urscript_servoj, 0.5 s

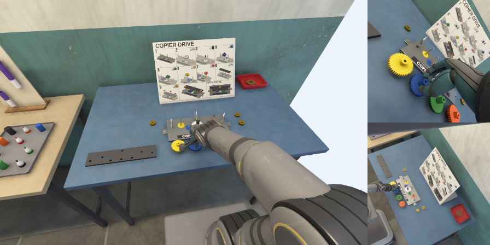R joints -4 -16 3 142 -18 15 23, 403 37 43, 4 -2 -100, 100 -1 4, 22, tips 13 21 104, 20 56 105, 5 56 105. Torso joints 441. Base. Head -9 47. Camera 18 146 574, 68 -11 -73, -16 -99 0
servoj([-0.0636, -0.2827, 0.0563, 2.4862, -0.3176, 0.2681, 0.3999])
rq_move(187)
set_thumb([0.013, 0.021, 0.104])
set_index([0.020, 0.056, 0.105])
set_middle([0.005, 0.056, 0.105])
set_torso([0.441])
set_base([0.000, 0.000, 0.0000])
set_head([-0.1609, 0.8140])

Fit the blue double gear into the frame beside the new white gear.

servoj([-0.0486, -0.2683, 0.0687, 2.4948, -0.3313, 0.2443, 0.4155])
rq_move(231)
set_thumb([0.012, 0.027, 0.104])
set_index([0.020, 0.048, 0.105])
set_middle([0.005, 0.048, 0.105])
